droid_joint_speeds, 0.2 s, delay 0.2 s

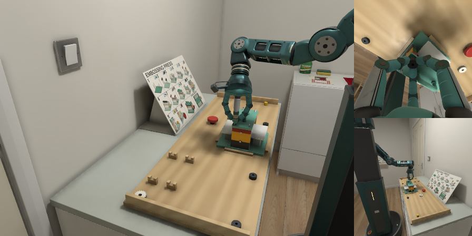R joints 105 35 54 37 -105 69, 23 -458 147, 0 0 -100, -98 -18 0, 18, tips 0 -17 152, 14 8 152, -15 9 151. Torso joints 841. Base. Camera 865 -305 528, -83 -38 -42, -41 91 -1

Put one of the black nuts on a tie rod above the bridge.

[0.00, 0.02, -0.12, -0.01, 0.08, -0.06, 0.98, 0.000, 0.000, 0.000, 0.005, -0.005, -0.004, 0.000, 0.000, 0.000, 0.000, 0.000, 0.000, 0.00]
